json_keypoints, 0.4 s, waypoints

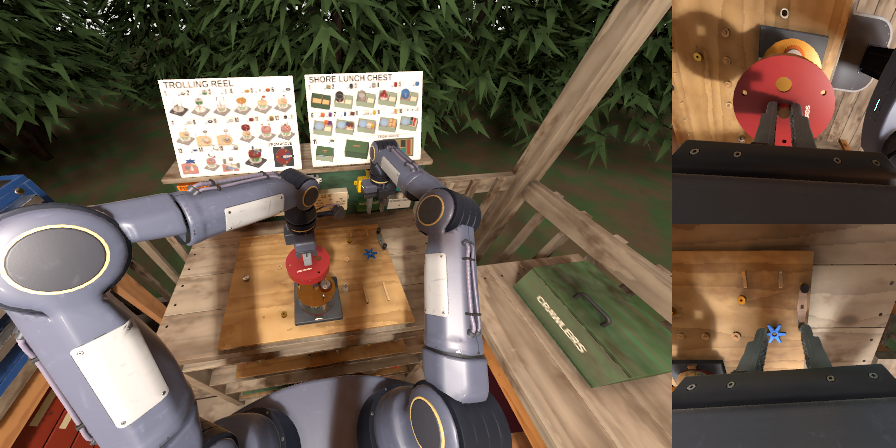R 655 -240 184, 0 0 -100, 9 -100 0, 38. L 427 15 236, 0 0 -100, -100 -6 0, 15. Base. Camera 55 -12 723, 71 -10 -70, -14 -99 0
{"right": {"points": [656.0, -239.2, 304.3, 653.0, -210.6, 184.2, 658.0, -268.9, 184.5]}, "left": {"points": [427.2, 15.0, 356.4, 409.5, 13.9, 236.5, 444.4, 15.9, 236.4]}, "base": [0.0, 0.0, 0.000]}

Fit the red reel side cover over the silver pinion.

{"right": {"points": [656.2, -239.4, 304.1, 653.2, -210.9, 183.9, 658.3, -269.1, 184.2]}, "left": {"points": [414.9, 2.2, 309.4, 404.6, 2.3, 189.4, 424.5, 0.5, 189.4]}, "base": [0.1, -0.1, 0.000]}
